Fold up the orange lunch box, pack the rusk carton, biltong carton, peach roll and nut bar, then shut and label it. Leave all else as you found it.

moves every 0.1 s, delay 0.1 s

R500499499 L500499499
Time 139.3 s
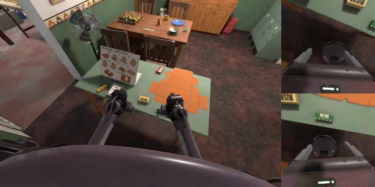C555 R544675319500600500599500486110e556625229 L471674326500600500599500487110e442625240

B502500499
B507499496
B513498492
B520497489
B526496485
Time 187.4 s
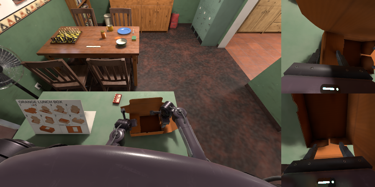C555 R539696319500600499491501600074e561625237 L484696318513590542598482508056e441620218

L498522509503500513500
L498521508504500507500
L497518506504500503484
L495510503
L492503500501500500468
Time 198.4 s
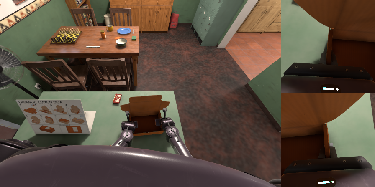C555 R538710329496587549600500507010e559625223 L479711323496589546600500509009e441624229

hold
hold
hold
R497507497 L501497500
R497498498502500501520 L501495500501500500521
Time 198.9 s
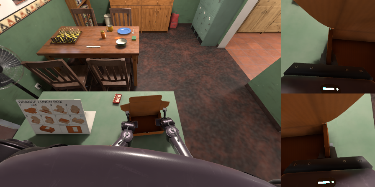C555 R538710329496588548600501507010e559625223 L479710322496589546600500509009e441624229

R496496499
hold
R498499498
hold
L499499500
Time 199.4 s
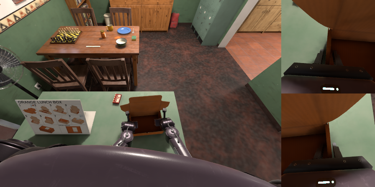C555 R537709328495587549600501507030e559625220 L479709321496588547600500509030e440623227

R500498499500500500500 L499498500
R500488497496499500500 L499488498497501499500
R501478493492499499500 L500477495494501499500
R501469490487500498500 L500469493489500499500
R501465488483500498500 L500466491485500499500
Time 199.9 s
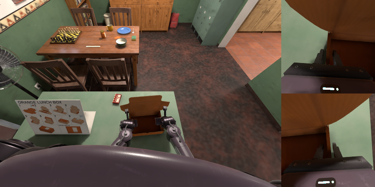C555 R538702325496591541600501508030e559625219 L479702320497591541600500508030e439623225

R501467489481500498500 L500468491482500499500
R501471490480500498500 L501472491481500499500
R501478492483500499500 L501479493484500499500
R500485495488500499500 L500485494488500499500
R500492496 L500492496
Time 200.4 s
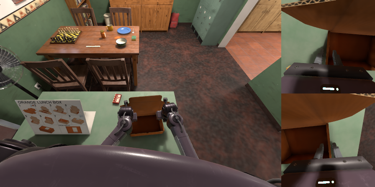C555 R538687320498599510600501508030e556625225 L479687316499599511600500508030e438624232

R500497497498500500500 L500497497498500500500
R500499498 L500499498
hold
hold
hold
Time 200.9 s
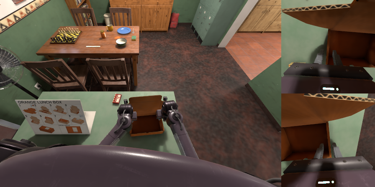C555 R538686320498600507600501508030e555625227 L479686315499600508600500508030e438624234

L500500499
R499499497 L500501499
hold
hold
hold
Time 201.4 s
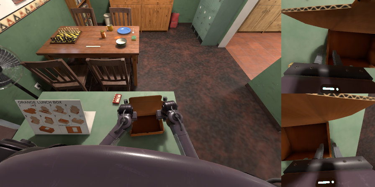C555 R538686319498600507600501508030e555625227 L479686315500600508600500508030e438625234

R513499497 L491501490500509500540
R527498495 L482502481500519500540
R538498491 L475503472500527500540
R545497490 L471504466501531500540
R547497490499500499500 L470506464501533500540
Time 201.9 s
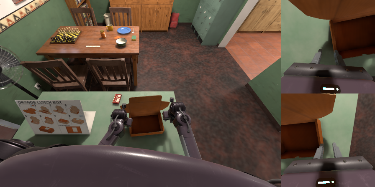C555 R551685317498600507600501508030e555625223 L470687306502600507597500476048e436622223

R544497492497500499500 L470508465500533501532
R535498494496500499500 L469509465500532501500
R524499496495500499500 L469511465500531501500
R513499498 L471512465499531501500
R504499498499500499500 L473512467499531502500
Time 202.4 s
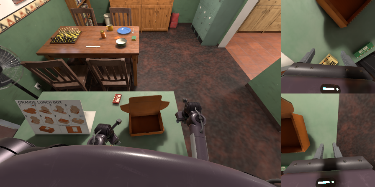C555 R570684314499600500600501508030e554625225 L453693287505600505564501424088e441611200

L473512467499531503500
L473511468499530504500
L477509475499524503500
L484507482499517502500
L492503490499509501500
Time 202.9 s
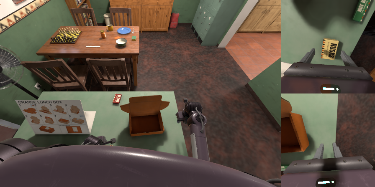C555 R571684314500600500600500508030e555625225 L440698272501600501517501401088e433603192

L498501496500503501500
hold
hold
hold
hold
hold
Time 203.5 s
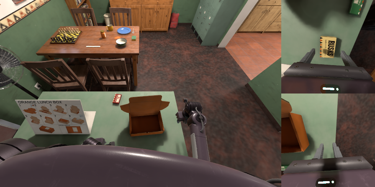C555 R571684314500600500600500508030e555625225 L439699270500600501511501401088e428602191

R500499499 L501499499
hold
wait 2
L499509500500499500500
L498519500
L498522500e499508508
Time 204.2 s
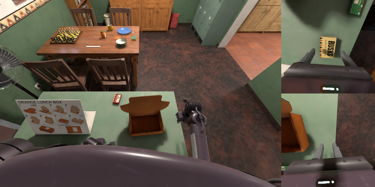C555 R570684314500600500600500508030e554625225 L439701270500600501512501401088e428602192

L498520500e500507508
L500518499
L500515500
L500509499
hold
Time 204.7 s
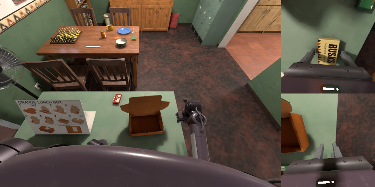C555 R570684314500600500600500508030e555625225 L438712270500600501512501401088e427606196

hold
L500499499500500500468
hold
hold
hold
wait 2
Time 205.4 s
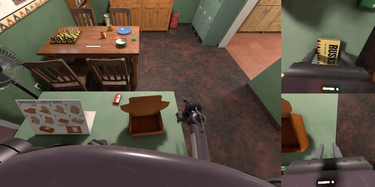C555 R571684314500600500600500508030e555625225 L438712270500600501512501401075e427606196

hold
hold
L500500499500500500492
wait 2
L501484500
L504468502500500500504
L515463513
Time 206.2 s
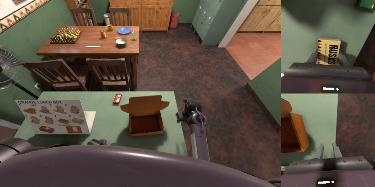C555 R571684314500600500600500508030e555625225 L438710270500600501512501401061e427605195

L527465525500501500500
R501500499 L534470534500502500500
L536476537
L538481538
L539485537
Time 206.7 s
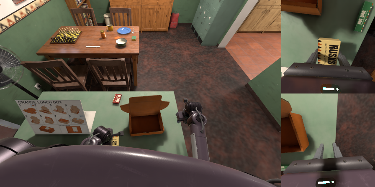C555 R571684314500600500600500508030e554625225 L453692285500600501510501401061e429611201

L543488534
L546492531
L548495529500501499500
L550496528500502499500
L550497527
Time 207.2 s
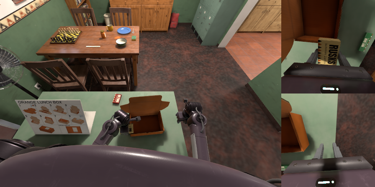C555 R571684313500600500600500508030e554625224 L477687303500600500510500400061e433622225

L546500525501501500500
L532512516
L515525507
L504534501
L500536499
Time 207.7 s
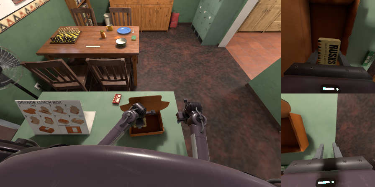C555 R570684313500600500600500508030e554625224 L497692314499600500508500400061e442625243

L499534499
L499528500
L499519499
L499511499
L499506499
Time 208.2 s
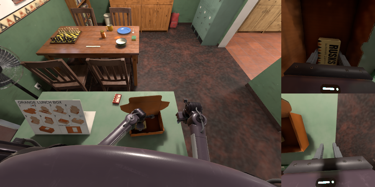C555 R570684313500600500600500508030e554625224 L497709314500600501508501400061e443625247

L500503499500499500513
L500501499
L500500499
hold
hold
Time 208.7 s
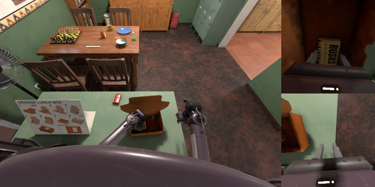C555 R570684313500600500600500508030e554625224 L497711315500600501509501400069e444625248

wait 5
L498499499
hold
hold
hold
R491499487 L500484499
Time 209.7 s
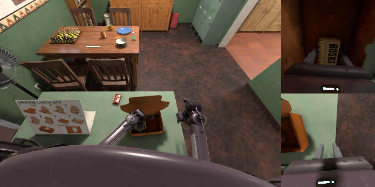C555 R570684313500600500600500508030e554625224 L497711314500600501509501400074e443625248

R482499474 L500468499
R475499463 L499455498
R471499457 L498450497500499500500
R470500456 L498458496500490500500
R473501459 L498472494499479500500
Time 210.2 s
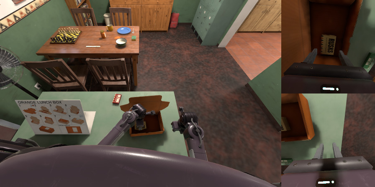C555 R559684296500600500600500508030e554623208 L497691314500600501512501401074e442625243

R478500467 L499484495499471500500
R484500477 L500494496500468500500
R491500488 L500498497500467500500
L500499499500467500500
L500500501500467500500
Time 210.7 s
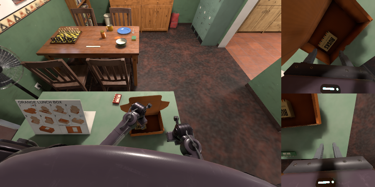C555 R550684284500600500600500508030e559617194 L497685312500600501564500423074e441625241

L499501503500467500500
L500501503500467499500
L500501504500469499500
L500501503500475500500
L500500501500483500500
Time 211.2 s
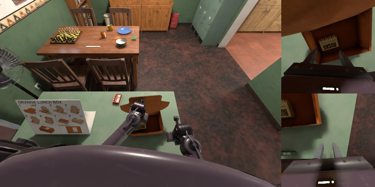C555 R550684284500600500600500508030e558617194 L497685314501600501597500475074e443625242

L500499500500491500500
hold
hold
hold
B500501502
B501504509
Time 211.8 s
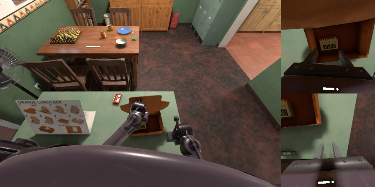C555 R550684284500600500600500508030e558617194 L497685314500600500599500486074e443625243

B502508519
L498500500 B502512530
B503516539
B504520547
B504523555
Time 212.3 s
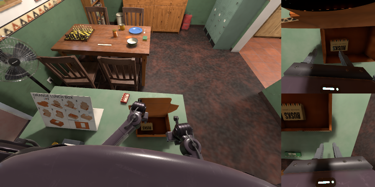C555 R549684284500600500600500508030e558617193 L497686315500600500599500486074e444625244

B504525562
B505527568
B505530573
B505531576
B505532577
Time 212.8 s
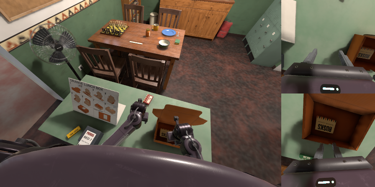C555 R550684283500600500600500508030e559617192 L497686314500600500599500486074e445625244

B505532578
B505532578
B505531576
B504530572
B504528567
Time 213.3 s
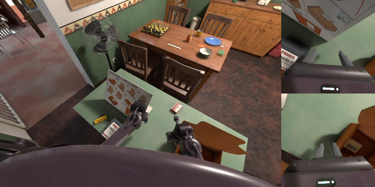C555 R550684283500600500600500508030e559617191 L497686314500600500599500486074e446625243

B504525561
B504522555
B504519547
B503516538
B502512529
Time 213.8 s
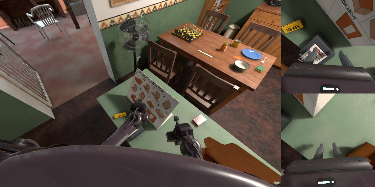C555 R550684283500600500600500508030e560617193 L497686314501600500599500486074e445625243

B502507519
B501503509
hold
hold
hold
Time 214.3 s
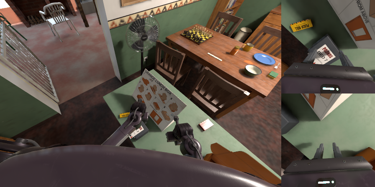C555 R550684283500600500600500508030e559617194 L497686314500600500599500486074e444625243

hold
hold
R513502505500506500540 L491500506500508500486
R529505511500512500540 L482500512500517500500
R539506516500517500540 L475500517500524500500
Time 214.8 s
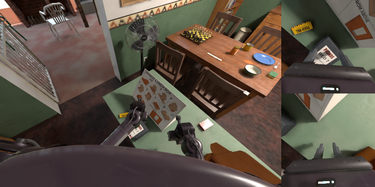C555 R554685285500600500600500501030e557618195 L495686317500600500597500478074e444625243

R546507519500520500540 L470500521500529500500
R549508520500521499540 L468502523501531500500
R550508520500522499532 L469505522501532500500
R551508520501522499500 L473509521500531501500
R551508520501521499500 L477512520500531501500
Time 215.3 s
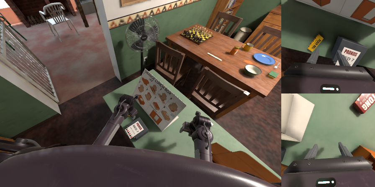C555 R581690296500600500593500463070e549623210 L479688328500600500570500428060e444625244

R551508520500521499500 L478516518501530500500
R551507520500522500500 L478520515501527500500
R550507520500521500500 L482518511500522500500
R550507520500521499500 L487514507500516500500
R549507519501521499500 L494507503501508500500
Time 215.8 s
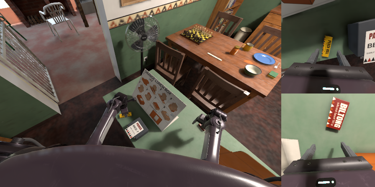C555 R609695307499600499570500429086e556625232 L468697337500600500526500404060e443625251

R546506517501520499500 L498501500
R537505514500516499500
R526503510500511499500 L499499498500500500500
R512500504
R503499500500501499500
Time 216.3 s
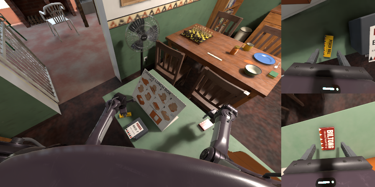C555 R629698315499600500546500411086e570620250 L467698337500600500522500402060e442625252

hold
hold
hold
hold
R498508500 L498509500500502500500
R497518501 L497519499500503500500
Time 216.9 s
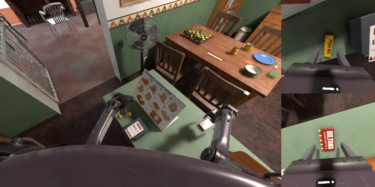C555 R629698315500600500546500411086e571620250 L467698337500600500522500402060e442625252

R497521501501501500500 L497521499500502500500
R498519500 L497520500
R499517499 L498519499
R500514499 L500515499
R499508499 L500508499
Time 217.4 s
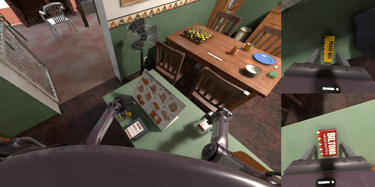C555 R629709316500600500545500411086e573618254 L466709337500600500519500402060e441624256

hold
hold
R499498499500500500468 L499499499500501500468
hold
L499500499
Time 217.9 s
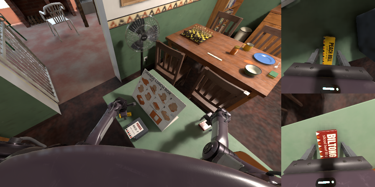C555 R628712316500600500545500411086e574618255 L466712337500600500518500402060e441624257

hold
hold
L499499499
hold
hold
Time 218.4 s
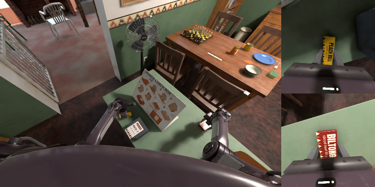C555 R628712316500600500545500411059e574617255 L466712337500600500518500402034e441624257

R499499499500500500492 L499499499500500499491
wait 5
R499499499500500500504
hold
hold
hold
hold
R498498500
hold
hold
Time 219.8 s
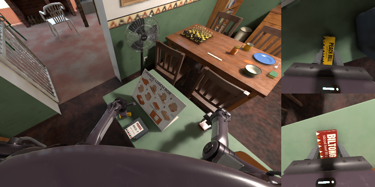C555 R628712316500600500545500411059e574617255 L466712337501600500518500402033e441624256

hold
hold
Re508500494
Re514500490
Re515498492
Re515496495
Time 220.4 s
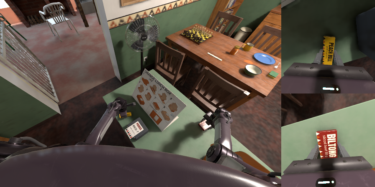C555 R628711316500600500545500411059e576618252 L466712337501600500518500402033e441624256

R499499498e516495496
Re517494498
Re518492500
Re519490503
R499493499e515492501 L499493499
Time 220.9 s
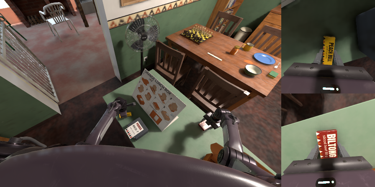C555 R628712316500600500546500411059e585616249 L466712337501600500518500402033e441624256

R498479498e505499493 L499479499
R490468495 L499464499
R473468487 L499453498
R460473478 L498452498
R454479474500501500500 L498461499
